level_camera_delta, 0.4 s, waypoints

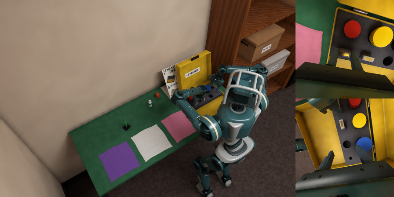R 458 1620 1431, -22 97 -12, -51 0 86, 70. L 308 1697 1345, -12 98 16, 84 2 54, 35. Base. Camera 1764, -5 77 64, 100 7 0

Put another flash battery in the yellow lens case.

R500500500 L500504500500500500466 B500500500
